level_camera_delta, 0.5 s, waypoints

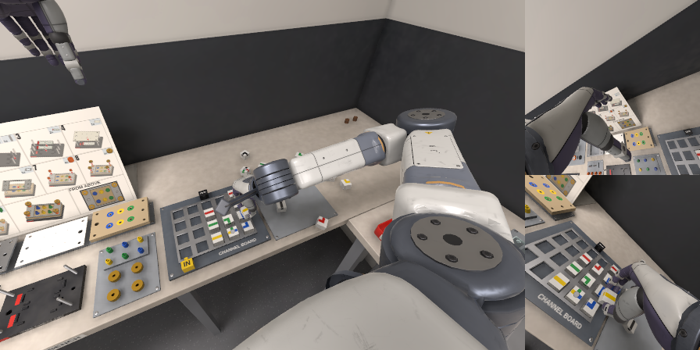R -44 490 351, 0 100 0, -54 0 84, 24, tips 15 26 124, 24 65 125, 6 65 125, -10 41 58, -22 41 52. L -325 135 394, 0 100 0, 61 0 -79, 96, tips 15 12 123, 21 -106 124, 4 -106 125, -13 -107 122, -28 -104 102. Base. Camera 1430, 0 71 70, 100 0 0

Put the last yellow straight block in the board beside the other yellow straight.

R398510432500514500485t500507498i499496500m501496499r500500500l500500500 L500500500 B500500500
